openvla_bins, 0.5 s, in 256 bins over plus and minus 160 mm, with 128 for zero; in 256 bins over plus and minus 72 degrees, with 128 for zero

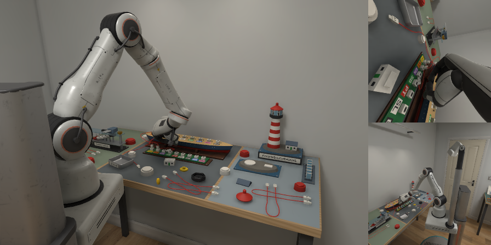R -74 106 1315, 27 56 78, -89 -16 42, 0, tips 25 54 152, 27 79 154, 9 61 102, -14 57 91, -30 56 82. Base. Camera 534, -2 -96 -29

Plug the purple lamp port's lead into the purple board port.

147 142 139 116 127 129 6 128 125 130 127 132 130 128 128 131 128 128 131 128 128 130 128 128 128
